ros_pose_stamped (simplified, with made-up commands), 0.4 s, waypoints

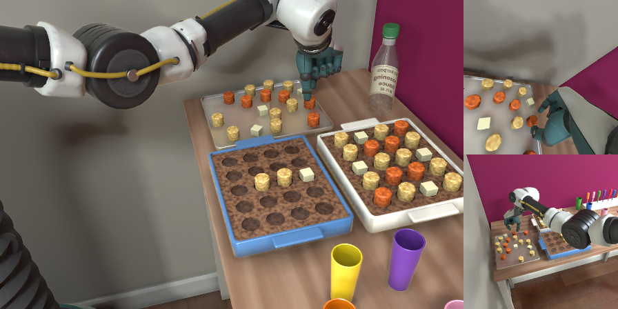R 720 -284 48, 0 0 -100, 94 34 0, 17, tips 15 25 124, 16 69 125, 6 44 74, -10 40 66, -21 39 60. Base. Camera 71 -700 487, 55 56 -61, 67 -74 -8
pose: {position: {x: 0.7204, y: -0.2838, z: 0.0481}, orientation: {x: -0.575, y: -0.818, z: -0.001, w: 0.000}}
gripper: {position: 0.0167}
thumb: {thumb_x: 0.0153, thumb_y: 0.0246, thumb_z: 0.1242}
index: {index_x: 0.0156, index_y: 0.0689, index_z: 0.1254}
middle: {middle_x: 0.0064, middle_y: 0.0436, middle_z: 0.0742}
ring: {ring_x: -0.0098, ring_y: 0.0399, ring_z: 0.0661}
little: {little_x: -0.0214, little_y: 0.0388, little_z: 0.0599}
base: {forward: 0.0000, left: 0.0000, turn_left: 0.000}

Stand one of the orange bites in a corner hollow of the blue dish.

pose: {position: {x: 0.7200, y: -0.2835, z: 0.0319}, orientation: {x: -0.575, y: -0.818, z: -0.001, w: 0.000}}
gripper: {position: 0.0160}
thumb: {thumb_x: 0.0154, thumb_y: 0.0244, thumb_z: 0.1242}
index: {index_x: 0.0155, index_y: 0.0686, index_z: 0.1253}
middle: {middle_x: 0.0064, middle_y: 0.0429, middle_z: 0.0737}
ring: {ring_x: -0.0098, ring_y: 0.0400, ring_z: 0.0656}
little: {little_x: -0.0210, little_y: 0.0388, little_z: 0.0593}
base: {forward: 0.0000, left: 0.0001, turn_left: 0.000}
